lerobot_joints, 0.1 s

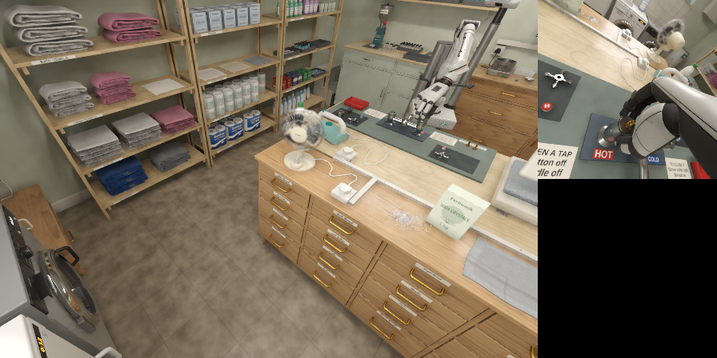R joints 5 -5 119 -44 44 42, 576 -103 990, 0 0 -100, 79 -62 0, 41, tips 22 34 177, 34 96 178, 9 96 178, -14 57 94, -30 56 84. Torso joints 436. Base. Camera 2167 -426 1662, -69 -29 -66, -40 91 2
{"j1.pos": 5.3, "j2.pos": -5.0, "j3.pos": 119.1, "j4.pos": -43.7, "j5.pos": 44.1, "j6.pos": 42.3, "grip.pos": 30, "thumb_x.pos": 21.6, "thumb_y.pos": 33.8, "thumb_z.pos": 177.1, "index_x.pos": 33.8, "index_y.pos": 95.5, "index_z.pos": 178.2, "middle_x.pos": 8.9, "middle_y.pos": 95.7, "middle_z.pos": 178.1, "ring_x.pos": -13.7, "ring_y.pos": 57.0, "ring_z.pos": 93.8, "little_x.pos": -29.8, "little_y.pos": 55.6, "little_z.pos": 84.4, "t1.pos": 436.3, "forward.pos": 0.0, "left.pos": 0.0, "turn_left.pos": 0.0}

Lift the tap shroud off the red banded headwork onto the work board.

{"j1.pos": 5.3, "j2.pos": -5.0, "j3.pos": 119.1, "j4.pos": -43.7, "j5.pos": 44.1, "j6.pos": 42.3, "grip.pos": 19, "thumb_x.pos": 21.5, "thumb_y.pos": 39.6, "thumb_z.pos": 175.6, "index_x.pos": 33.3, "index_y.pos": 94.0, "index_z.pos": 177.7, "middle_x.pos": 8.9, "middle_y.pos": 94.2, "middle_z.pos": 177.6, "ring_x.pos": -13.7, "ring_y.pos": 57.1, "ring_z.pos": 92.3, "little_x.pos": -29.7, "little_y.pos": 55.5, "little_z.pos": 83.4, "t1.pos": 436.3, "forward.pos": 0.0, "left.pos": -0.1, "turn_left.pos": 0.0}
